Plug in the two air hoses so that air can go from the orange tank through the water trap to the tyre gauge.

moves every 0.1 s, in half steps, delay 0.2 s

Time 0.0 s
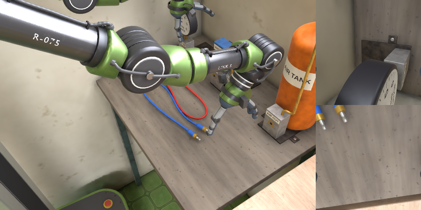C546 R539674389500600500591500542126t500425646i512574647m488574647e482588360 L521656497543588520420548464126t500575645i512426647m488426647e432594456

R496496499 L496498499
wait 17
R494500498501500498500t500501500i500499500m500499500 L499496497t500499500i500501500m500501500
R490506503502498494500t500509500i500491500m500491500 L500488487t500491500i500509500m500509500
R484516509504498489500t500512500i500488500m500488500 L503476475501498503500t500488500i500512500m500512500
R476522514504496482500t500511500i500489500m500489500 L501458456t500489500i500511500m500511500
R469524516506494477500t500510499i500490499m500490499 L494448440503496503500t500489500i500511500m500511500
R455522518510492474500t500511500i500489500m500489500 L461464432506494496500t500489500i500511500m500511500
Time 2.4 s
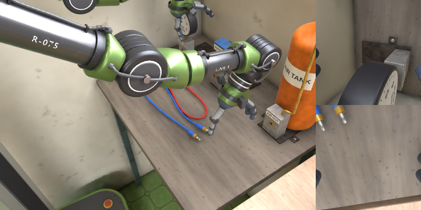C546 R538676390503600501591496542112t500435646i512564647m488564647e477593359 L522654494543588520420547463112t500566646i512436647m488436647e432594454

R440520518510490472500t500511500i500489500m500489500 L423488431509492486500t500489500i500511500m500511500
R423514519509488476500t500512500i500488500m500488500 L389508436511494483500t500489500i500511500m500511500
R411510521506486477500t500511497i500489496m500489496 L372514442511494483500t500489498i500511497m500511497
R404510524504484482500t500511493i500489492m500489492 L370522454509494488500t500489493i500511493m500511493
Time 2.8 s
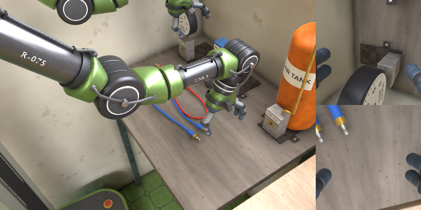C546 R531680394518598507587481546087t500447646i512551647m488551647e460606354 L515649484545586525423551462087t500553646i512448647m488448647e419605445

R403516526502484488500t500512486i500487485m500487485 L373534468506494496500t500488488i500512487m500512487
R404520529499484496500t500512486i500488487m500488487 L381550488502494505500t500488486i500512487m500512487
R406524530496482499500t500511491i500489492m500489492 L385562505502494513500t500489490i500511491m500511491
R407524532494482500500t500511496i500490497m500490497 L389570517499494519500t500489494i500510495m500510495
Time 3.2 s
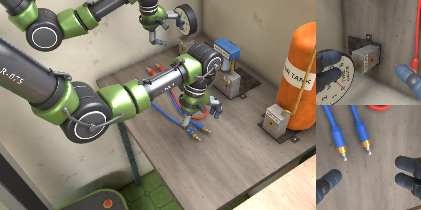C546 R516682398527596511580472553055t500463636i512535636m488535636e445613349 L494653477549581531428558463057t500538637i512464638m488464638e397615437

R407524532494482500500t500503498i500499499m500499499 L390574521497492520500t500494499i500505499m500505499
R407522532493484502500t500513493i500491496m500491496 L387574523497492520500t500492496i500506497m500506497
R412522530495484502500t500503499i500498499m500498499 L388574521496492522500t500497500i500503500m500503500
R419520528495486502500t500512495i500490497m500490497 L395568519496492522500t500491496i500506498m500506498
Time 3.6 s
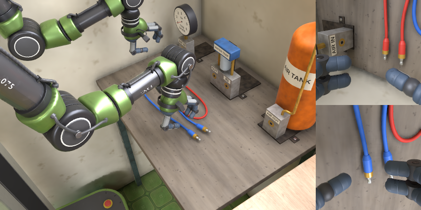C546 R500686403526596510574473562036t500473629i512526631m488526631e438615347 L475665479540586532424550459035t500527630i512474631m488474631e386617434

R430518523495486502500t500498503i500500502m500500502 L406562519494494521500t500484491i500512495m500512495
R439516520495488502500t500506498i500495499m500495499 L418554515496494518500t500497499i500503499m500503499
R450512516495490502500t500495504i500503502m500503502 L431544513494494515500t500506504i500497502m500497502
R459510513497492501500 L448534509496496511500
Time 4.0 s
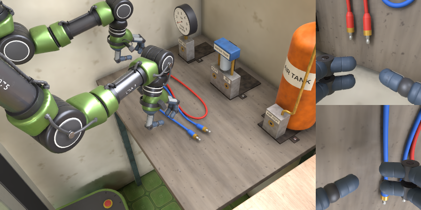C546 R487689408524597509569476569022t500481627i512520629m488520629e434615348 L458677483528591530420540455014t500514624i512483627m488483627e380618432

R469506508497494501500 L461524507497496509500i500496502m500496502
R482504504t500498501
hold
L496500499
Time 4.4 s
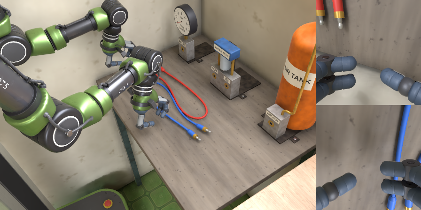C546 R480691410523597508566478572028t500477630i512522630m488522630e432616348 L449683485521593529419533452027t500523629i512478630m488478630e378618432

hold
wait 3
R497496497 L497498497
hold
hold
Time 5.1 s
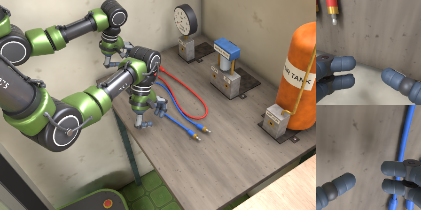C546 R480691411523597508566479572028t500477630i512522630m488522630e432616348 L448683485520594529419532452028t500523630i512478630m488478630e378618432

L499498497
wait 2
B503498500
B512492500
B525483500
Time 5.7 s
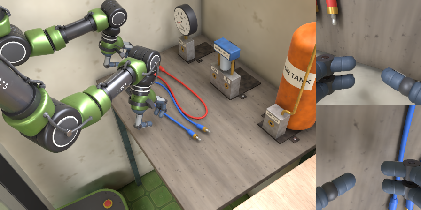C546 R480691410523597508566479572028t500477630i512522630m488522630e433616348 L448683485520594529419532452028t500523630i512478630m488478630e378618431

B536474500
B544468500
B549465500
B548466500
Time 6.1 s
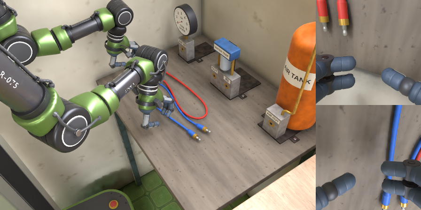C546 R491690408524597508565478572028t500477630i512522630m488522630e448616345 L460683482521593529419533452028t500523630i512478630m488478630e394618428

B543470500
B533477500
B521485500
hold
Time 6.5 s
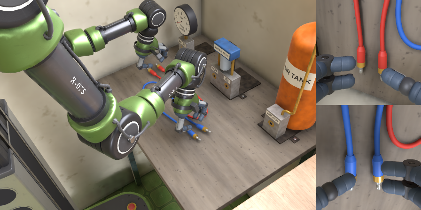C546 R517692403522597508566479572028t500477630i512522630m488522630e470616340 L486683477520594529419532452028t500523630i512478630m488478630e415618424

hold
hold
hold
L506500500
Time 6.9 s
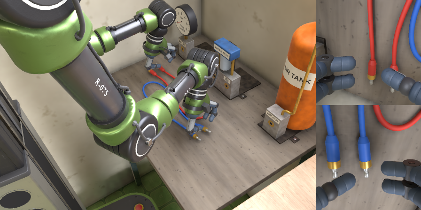C546 R519691402523597508566479572028t500477630i512522630m488522630e472616339 L488683477520594529419533452028t500523630i512478630m488478630e417618423

hold
hold
hold
hold
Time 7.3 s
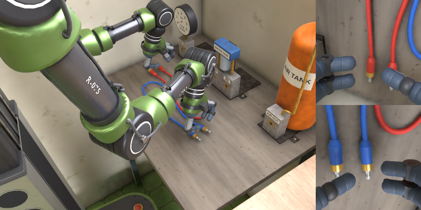C546 R520691403523597508566479572028t500477630i512522630m488522630e472616340 L488683477520594529419532452028t500523630i512478630m488478630e418618424

hold
hold
hold
R500502500
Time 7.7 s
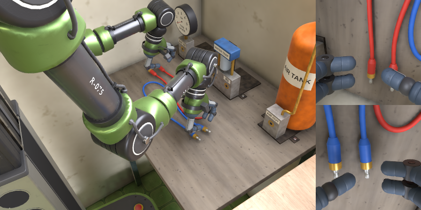C546 R520691403523597508566479572028t500477630i512522630m488522630e472616340 L488683477520594529419533452028t500523630i512478630m488478630e418618424

R495510509493506502500
R489518517488510504500
R488528521483512505500
R489536517483508506500
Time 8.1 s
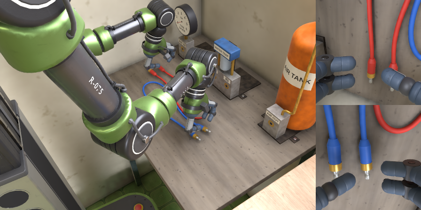C546 R519692403523597506567480572028t500477630i512522630m488522630e474615343 L488683477520594529419532452028t500523630i512478630m488478630e418618424

R491538512485504505500
R496534505489502507500
R498526499
R499518496497500503500
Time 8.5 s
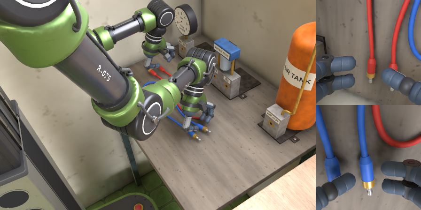C546 R518698406520598495570489570028t500477630i512522630m488522630e478611352 L488683477520594529419532452028t500523630i512478630m488478630e418618424

R499510496499500502500
hold
Rt500498501
hold
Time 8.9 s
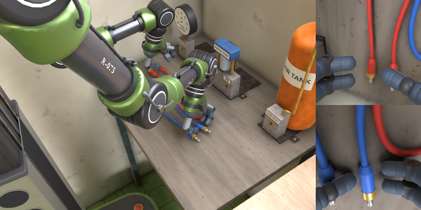C546 R518700406517598492571493570027t500478628i512522630m488522630e480610355 L488683477520594529419533452028t500523630i512478630m488478630e418618424

hold
Rt500503501i500495500m500495500 L499498497
hold
Rt500503501i500495500m500495500
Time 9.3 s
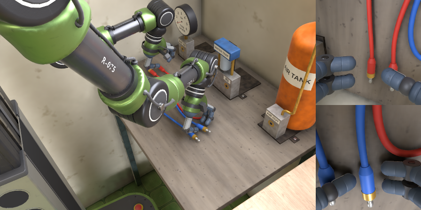C546 R518700407517598492571493570027t500478628i512522631m488522631e480610355 L488683477520594529419532452028t500523630i512478630m488478630e418618424

Rt500503501i500495500m500495500
Rt500503501i500495500m500495500
Rt500503502i500495500m500495500
Rt500498501i500495500m500500499
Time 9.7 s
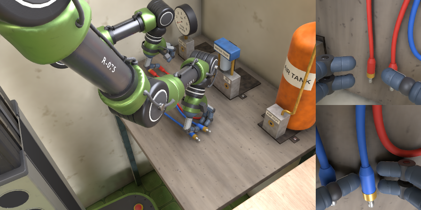C546 R518701406517598492571493570015t500484628i512516631m488516631e480610355 L488683477520594529419532452028t500523630i512478630m488478630e418618424

Rt500503499i500497499m500496498
Rt500513492i500490494m500489494
Rt500521484i500484489m500482489
R499500497502498501500t500522482i500482488m500481488
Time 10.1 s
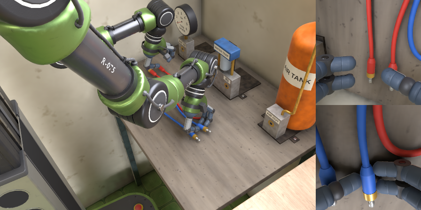C546 R518701406517598493571493570012t500485628i512513631m488514630e480610355 L488683477520594529419533452028t500523630i512478630m488478630e418618424

R497494497504494499500t500521484i500481489
R498484495508488501500m500480489
R498476495512480502500t500516490i500483490m500482490
R499468496518474504500t500513493i500485492m500485492
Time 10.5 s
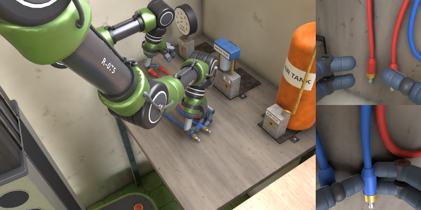C546 R518701406517598494570492571008t500489625i512513630m488514630e479611353 L488683477520594529419532452028t500523630i512478630m488478630e418618424

R501462498522468504500t500512493
R503462503522464504500
R506470513522460504500
R509480522520460503500t500515490i500483489m500483489
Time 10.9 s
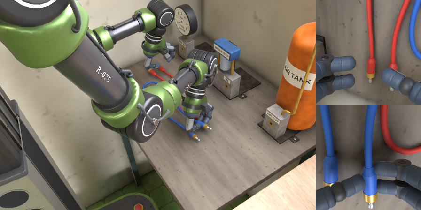C546 R518695406515599507558486580008t500489625i512514631m488514631e475614345 L488683477520594529419532452028t500523630i512478630m488478630e418618424

R512488532521458501500t500517488i500482488m500482488
R512492536519458501500t500519486i500480487m500480487
R513492539519458501500
R513492539517458500500t500518487
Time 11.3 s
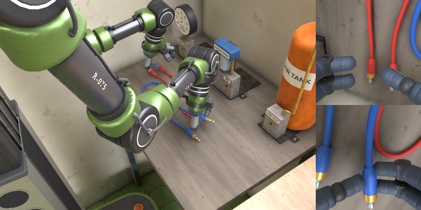C546 R519692411510597522538476589008t500489625i512514631m488514631e475614344 L488683477520594529419532452028t500523630i512478630m488478630e418618424

R513492539517458500500t500515490i500482488m500482488
R513494539515458499500t500512494i500485491m500484491
R513494539513456498500m500485491
R513494539511456498500
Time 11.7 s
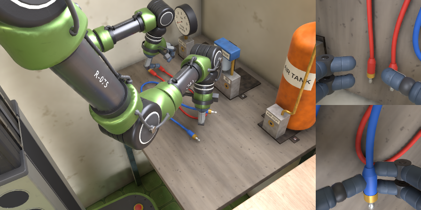C546 R522691418503594533516467593007t500489624i512514631m488514631e477613346 L488683477520594529419532452028t500523630i512478630m488478630e418618424

R513492539512456496500
R513492539512456496500
R513492539510456495500
R516494538508458495500
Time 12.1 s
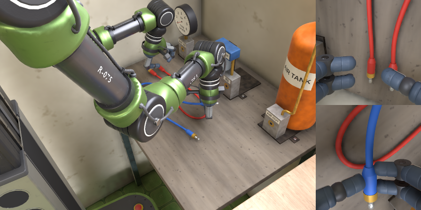C546 R524690425494592539492460591008t500489625i512514631m488514631e479612350 L488683477520594529419532452028t500523630i512478630m488478630e418618424

R516494531507460494500
R519496524506464496500
R520498516504470495500
R519498511503476497500
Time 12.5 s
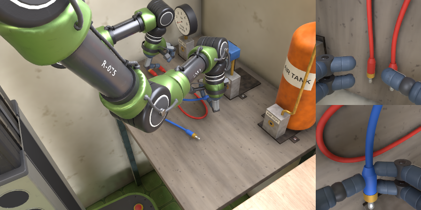C546 R527689432487590541469457585008t500489625i512514631m488514631e482610354 L488683477520594529419532452028t500523630i512478630m488478630e418618424

R514498507501482496500
R509498503501488498500
R504498501501494498500
R501498498
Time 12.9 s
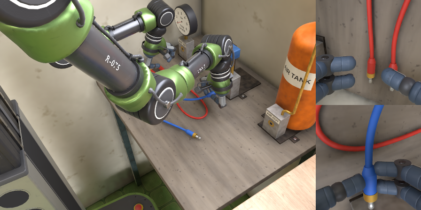C546 R530689434483590540456456579008t500489625i512514631m488514631e484608357 L488683477520594529419532452028t500523630i512478630m488478630e418618424

hold
hold
R503498499500498500500
R508498503499494502500
R511496506499492502500
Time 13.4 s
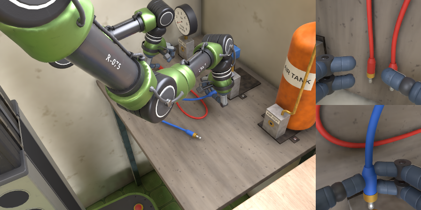C546 R530689434483590540455456578008t500489625i512514631m488514631e485608357 L488683477520594529419532452028t500523630i512478630m488478630e418618424

R512498507499492502500
R512496507499492502500
R513498505497494501500
R514496507
